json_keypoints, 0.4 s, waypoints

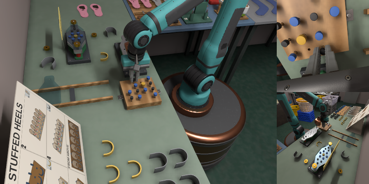R 472 139 815, 0 0 -100, 100 6 0, 11. Camera 650 865 1512, -19 -67 -72, -98 20 7
{"arm": {"points": [471.6, 139.6, 935.0, 456.1, 138.3, 814.9, 487.5, 140.3, 815.0]}}

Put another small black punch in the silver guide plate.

{"arm": {"points": [471.2, 138.1, 999.0, 457.0, 137.0, 879.0, 485.4, 138.7, 879.0]}}
